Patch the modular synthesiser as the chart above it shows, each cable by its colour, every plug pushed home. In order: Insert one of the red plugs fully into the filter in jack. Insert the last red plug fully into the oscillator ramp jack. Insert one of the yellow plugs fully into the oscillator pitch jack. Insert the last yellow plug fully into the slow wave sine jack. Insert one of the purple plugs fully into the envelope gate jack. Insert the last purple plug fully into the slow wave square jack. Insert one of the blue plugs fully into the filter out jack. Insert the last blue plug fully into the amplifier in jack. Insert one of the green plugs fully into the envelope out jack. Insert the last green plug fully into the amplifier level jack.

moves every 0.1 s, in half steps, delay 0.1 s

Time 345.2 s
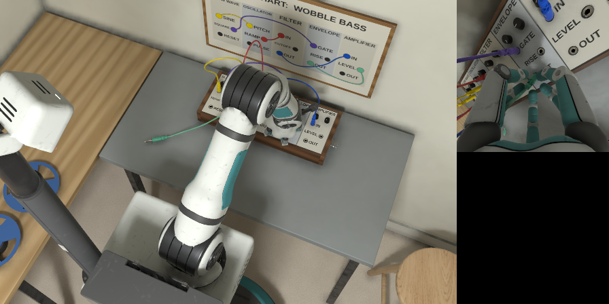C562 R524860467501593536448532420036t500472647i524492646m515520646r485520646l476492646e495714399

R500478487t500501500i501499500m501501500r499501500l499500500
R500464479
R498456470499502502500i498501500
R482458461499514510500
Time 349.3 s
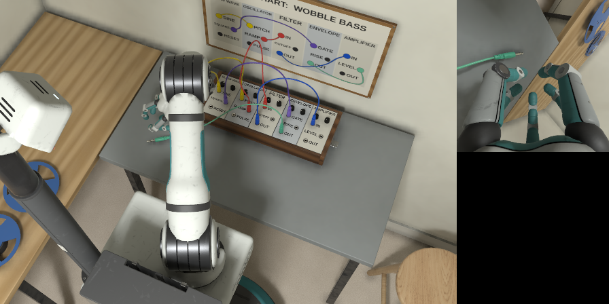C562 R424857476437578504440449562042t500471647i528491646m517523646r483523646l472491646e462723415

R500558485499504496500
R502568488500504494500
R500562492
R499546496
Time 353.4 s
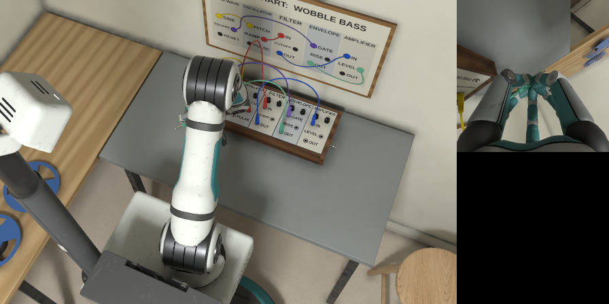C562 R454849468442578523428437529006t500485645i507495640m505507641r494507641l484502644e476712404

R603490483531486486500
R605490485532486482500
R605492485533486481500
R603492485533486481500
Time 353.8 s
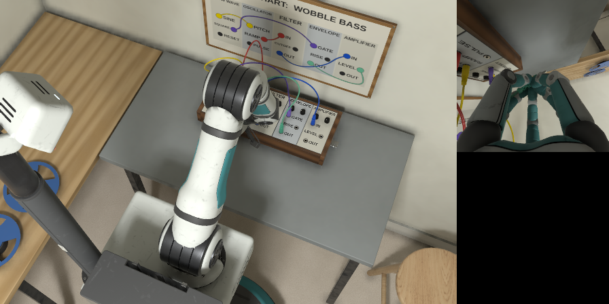C562 R477847466447577536419441506006t500485645i507495640m505507641r494507641l484502644e486710398

R603492485532486478500
R603494485533486474500
R603494485531484472500
R602496487529484471500
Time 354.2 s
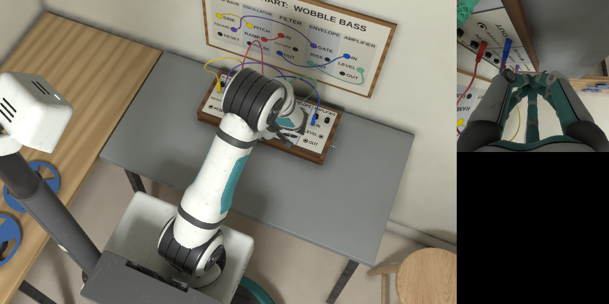C562 R499846463455575549411457484006t500485645i506495640m505507641r494507641l484502644e496710393

R604496487528484469500
R604498487527484466500
R602498487527482464500
R601500488526480462500
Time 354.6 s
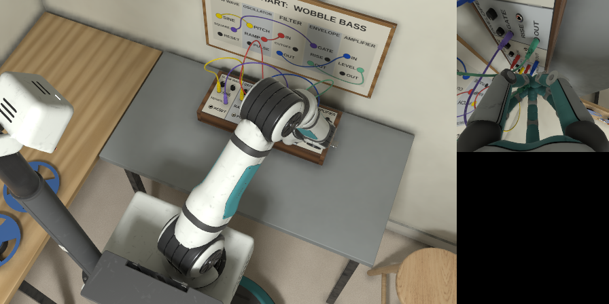C562 R522845461465573559407483466006t500485645i506495640m505507641r494507641l484502644e505712388

R601506488524480461500
R600512492520480460500
R595520495518480460500
R577526500516482467500
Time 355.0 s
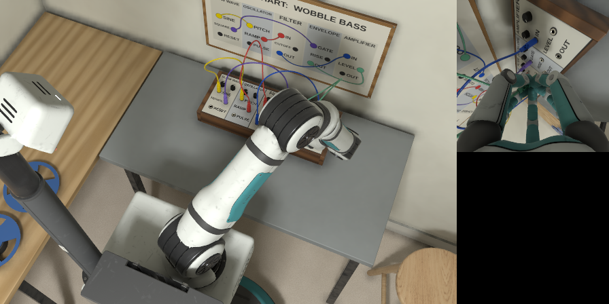C562 R545847459476571566414516452006t500485645i506495640m505507641r494507641l484502644e513716384

R556528500511486476500
R533518501506492485500
R515508500502498492500
R504502499501500496500
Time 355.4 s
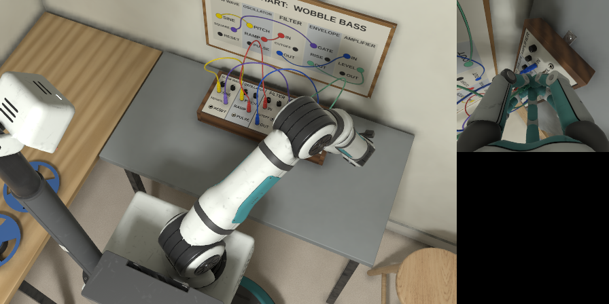C562 R556853460481569569423533446006t500485645i506495640m505507641r494507641l484502644e520724384

hold
hold
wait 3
R496498501
hold
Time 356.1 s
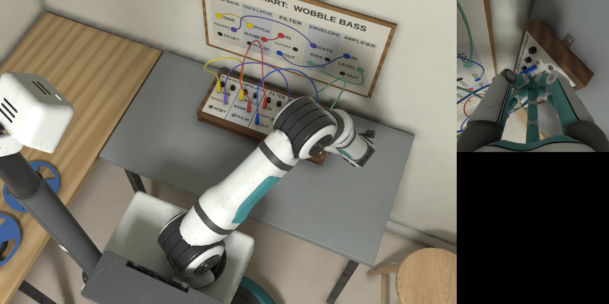C562 R556853460481569569423534446006t500485645i506495640m505507641r494507641l484502643e521724384

hold
hold
hold
hold
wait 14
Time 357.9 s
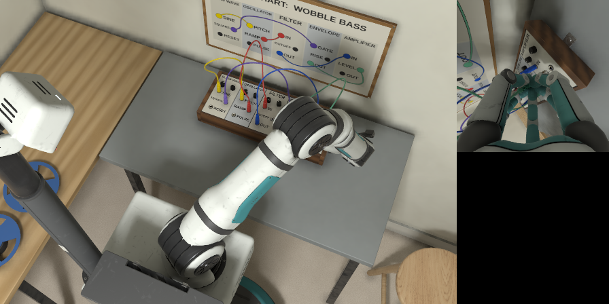C562 R556853460481569569423534446006t500485645i506495640m506507641r494507641l484502643e521724385

hold
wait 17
Rm491489491r509489491
hold
hold
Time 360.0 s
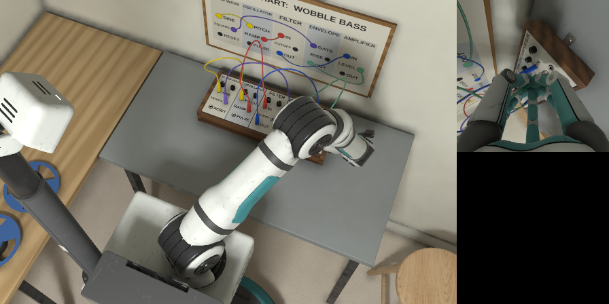C562 R556853460481569569423534446006t500485645i506495640m506506641r495507641l485502643e521724385

hold
R499500498498502499500t500516491
R501504498496504501500
R503506497493506504500
R503508497493506504500t500516490i489507492r509488490l521499488
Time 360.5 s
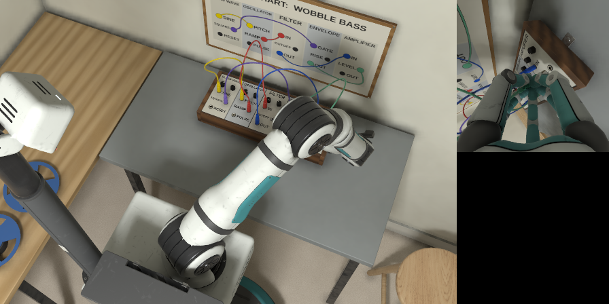C562 R556854460482571569422532447006t500485646i506495640m506506641r495507641l485502643e520724385

R501510498
R499510498
R499508498
R501508498
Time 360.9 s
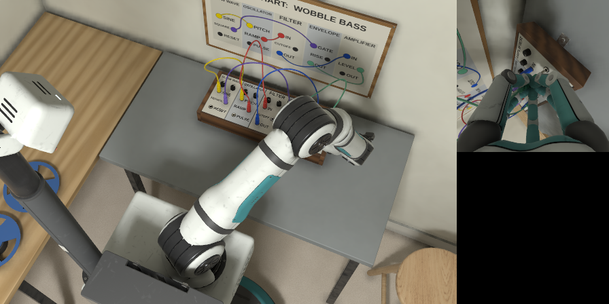C562 R556856460483572567420529448006t500485646i506495640m506506641r495507642l485502643e521725386

R500508500
R498506499
R498506499
R499508498
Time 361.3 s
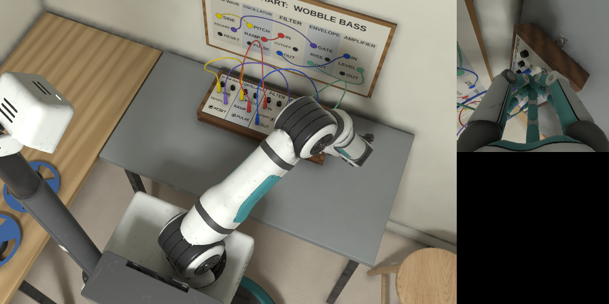C562 R556858460483572567420529448006t500485646i506495640m506506641r495507642l485502643e522726386

R499508498
R498510499
R498510499
R498498499
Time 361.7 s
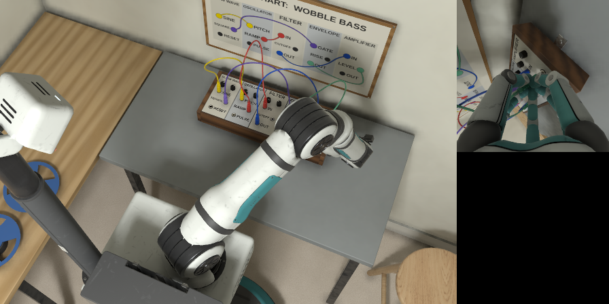C562 R556859460483572567420530448006t500485646i505495640m506506641r495507642l484502644e522727386

hold
hold
hold
hold
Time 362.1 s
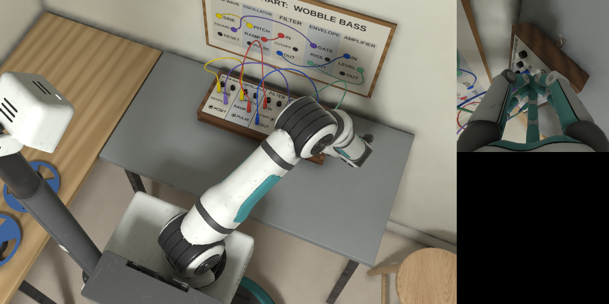C562 R556859460483573567420529447006t500485646i506495640m506506641r495507642l485503644e522727386

hold
Rt500515491i490506493m491490491r508489491l519501488
R500496500t500507495i499503499m497497497r503496497l510499495
R499496504t500496500i511499505m504508503r495507503l498496501
R498496506499496498500t500491501i517497507m508512505r491512505l492494503
R496492505491484487500t500491502i516497506l492494503
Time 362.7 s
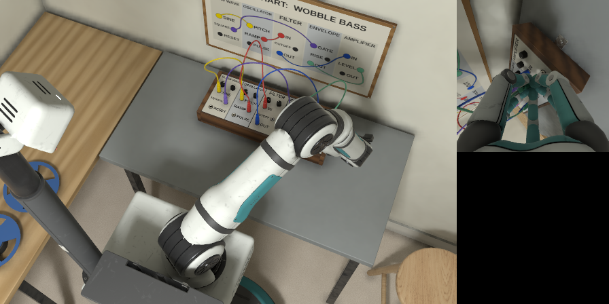C562 R556859460483573567420529447009t500484645i507495641m508508642r495508642l484503644e522727387

R497486503483468474500t500493501m505507503l493493502
R495484503475458463500t500498500l497492501
R497484503472456460500l500495500
R497486503476462468500m500501500l501498500
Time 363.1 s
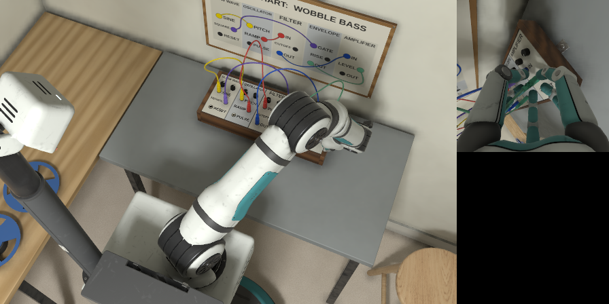C562 R556857461484582554439535429032t500475647i522493647m514519647r487519647l476495647e518724389

R498490501482472476500
R500494500491486487500
hold
hold
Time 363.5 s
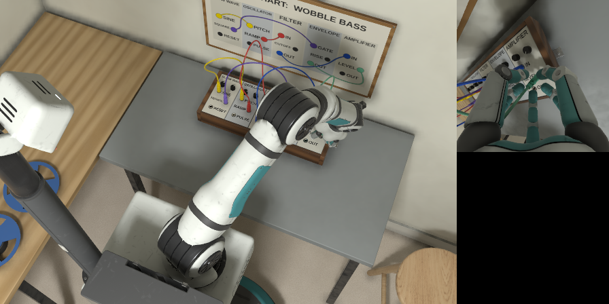C562 R556855462490591540462534414032t500476646i523492647m514519647r486519647l477492647e513721391

R499498498
Rt500502500i498501500m499499500r501498500l501501500
R499498498t500505500i495502500m497496500r503496500l505502500
hold
Rt500505500i495502500m497496500r503495500l505501500
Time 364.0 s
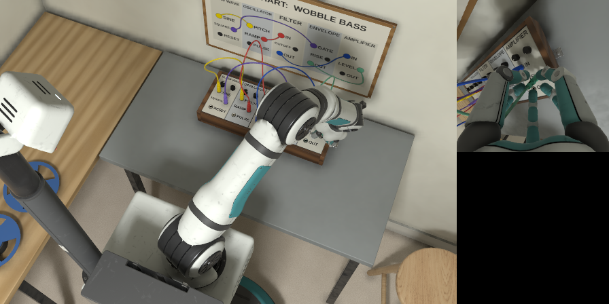C562 R556855462490591540462534414027t500479647i520493647m513518647r488517647l479493647e513721391

Rt500505500i495502500m497496500r503495500l505501500
Rt500505500i495502500m497496500r503495500l505501500
Rt500505500i494502500m497495500r504495500l505502500
Rt500505500i494502500m497495500r504495500l505502500
